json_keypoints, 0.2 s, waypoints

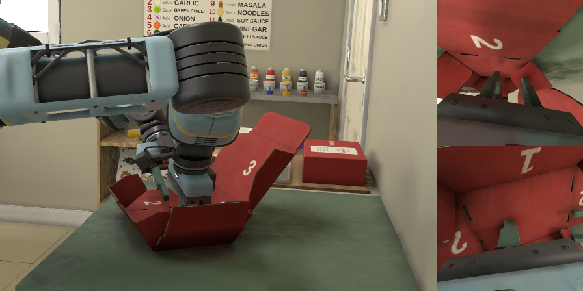R 470 6 815, -1 23 -97, -4 97 23, 0. L 496 140 843, 11 -78 -62, 99 3 14, 46. Base. Camera 161 -1016 1192, 33 92 -20, 94 -33 4
{"right": {"points": [471.2, -21.3, 931.7, 470.4, -3.4, 812.6, 469.6, 16.0, 817.2]}, "left": {"points": [482.6, 233.8, 917.0, 529.0, 141.5, 847.5, 463.7, 139.2, 838.3]}, "base": [0.0, 0.0, 0.000]}

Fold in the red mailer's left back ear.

{"right": {"points": [471.4, -21.5, 919.1, 469.7, -4.3, 800.0, 468.9, 15.1, 804.5]}, "left": {"points": [475.1, 251.1, 932.9, 521.4, 166.7, 854.1, 456.0, 164.7, 845.5]}, "base": [-0.1, 0.0, 0.000]}
